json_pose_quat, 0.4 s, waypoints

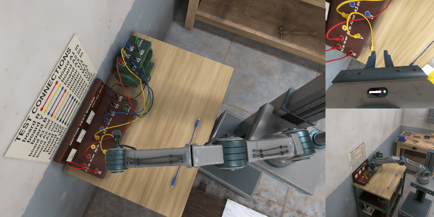R 435 -571 153, -8 -9 -99, -69 73 -1, 23. Base. Camera 440 -411 1171, -25 -12 -96, -49 87 2
{"arm": {"position": [0.435, -0.571, 0.153], "rotation": [0.055, 0.368, -0.928, 0.025], "gripper": 0.023}, "base": [0.000, 0.000, 0.000]}

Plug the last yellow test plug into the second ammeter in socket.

{"arm": {"position": [0.440, -0.566, 0.141], "rotation": [-0.152, 0.266, -0.951, -0.041]}}
